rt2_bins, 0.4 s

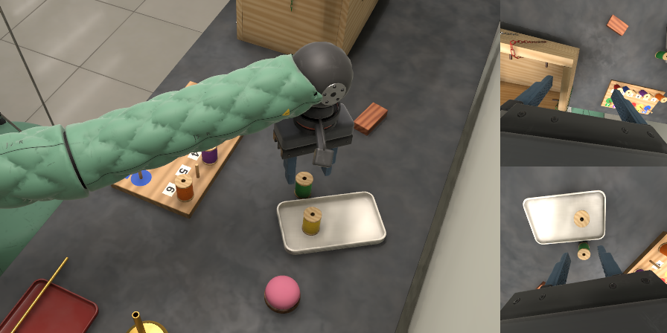R 968 -47 87, 0 -1 -100, -74 -67 0, 52. L 860 274 250, 0 0 -100, 0 -100 0, 110. Camera 1139 -623 833, -27 57 -78, 90 43 0

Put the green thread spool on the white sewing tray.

0 121 139 120 129 128 105 135 128 128 128 128 128 128 0
